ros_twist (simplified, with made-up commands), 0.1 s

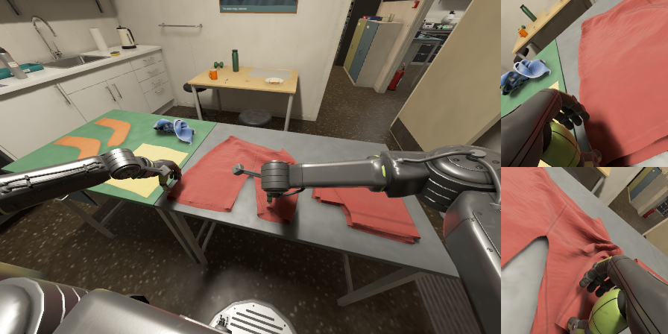R 468 43 860, 0 0 -100, 100 -7 0, 46, tips 15 16 124, 21 77 125, 4 77 125, -12 77 122, -28 80 109. L 429 416 845, 1 -1 -100, -100 -7 -1, 46, tips 15 -16 124, 21 -77 125, 4 -77 125, -13 -77 122, -28 -79 109. Base. Head 15 44. Camera 102 25 1333, 70 19 -69, 26 -97 0

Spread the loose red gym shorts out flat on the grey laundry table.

right_twist: {linear: {x: -0.005, y: 0.003, z: -0.092}, angular: {x: 0.00, y: 0.00, z: 0.00}}
right_gripper: {position: 0.046}
right_thumb: {thumb_x: 0.000, thumb_y: 0.000, thumb_z: 0.000}
right_index: {index_x: 0.000, index_y: 0.000, index_z: 0.000}
right_middle: {middle_x: 0.000, middle_y: 0.000, middle_z: 0.000}
right_ring: {ring_x: 0.000, ring_y: 0.000, ring_z: 0.000}
right_little: {little_x: 0.000, little_y: 0.000, little_z: 0.000}
left_twist: {linear: {x: 0.003, y: 0.001, z: -0.049}, angular: {x: 0.00, y: 0.00, z: 0.00}}
left_gripper: {position: 0.045}
left_thumb: {thumb_x: 0.000, thumb_y: 0.000, thumb_z: 0.000}
left_index: {index_x: 0.000, index_y: 0.000, index_z: 0.000}
left_middle: {middle_x: 0.000, middle_y: 0.000, middle_z: 0.000}
left_ring: {ring_x: 0.000, ring_y: 0.000, ring_z: 0.000}
left_little: {little_x: 0.000, little_y: 0.000, little_z: 0.000}
cmd_vel: {linear: {x: 0.000, y: 0.000}, angular: {z: 0.00}}
head: {pan: 0.00, tilt: 0.00}
